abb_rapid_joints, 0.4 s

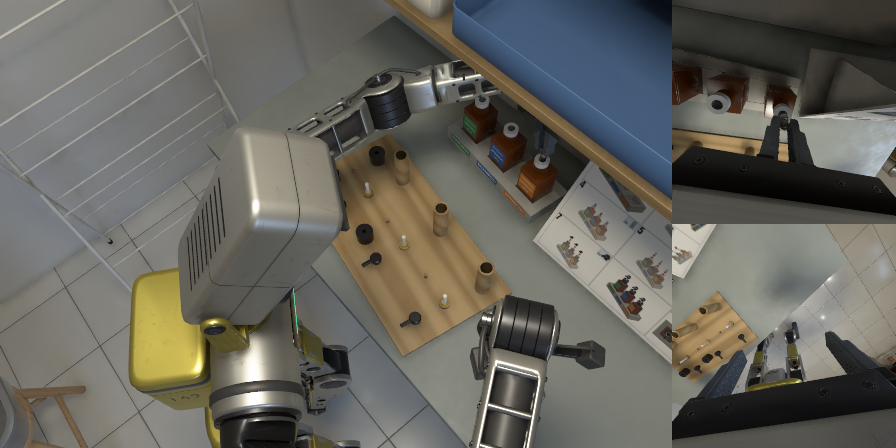R joints 128 38 -99 104 -58 97 -114, 379 -138 1209, 0 0 -100, 0 -100 0, 110. L joints 79 34 -59 47 74 -97 34, 599 327 1029, 6 -14 -99, 41 -90 16, 12. Torso joints 470. Base. Camera 242 -325 2049, -6 48 -88, 98 -12 -13
T_ROB_R: MoveAbsJ [128.0,38.1,-99.5,104.3,-57.8,96.7,-114.4], vmax, fine, tool0;
T_ROB_R: g_MoveTo 110.0;
T_ROB_L: MoveAbsJ [79.1,34.4,-58.7,47.1,73.7,-96.9,33.7], vmax, fine, tool0;
T_ROB_L: g_MoveTo 12.1;
Set_torso [470.2];
Set_base [0.0,0.0,0.0];

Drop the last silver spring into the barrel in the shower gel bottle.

T_ROB_L: MoveAbsJ [78.2,34.3,-58.6,47.1,73.5,-96.1,33.6], vmax, fine, tool0;
T_ROB_L: g_MoveTo 0.3;
